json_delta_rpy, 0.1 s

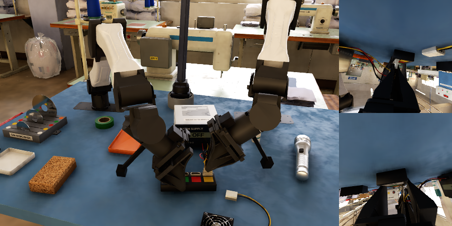R 463 52 813, -12 71 -69, -99 -16 0, 47. L 439 121 842, 12 -79 -60, 99 16 0, 6. Camera 1006 108 1255, -89 -13 -43, -15 99 0

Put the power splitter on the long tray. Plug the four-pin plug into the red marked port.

{"right": {"position": {"x": 0.0, "y": 0.2, "z": 0.0}, "grip": 0.50}, "left": {"position": {"x": 0.0, "y": -0.6, "z": 0.4}, "rotation": {"roll": 1.7, "pitch": 0.1, "yaw": 0.3}, "grip": 0.00}}
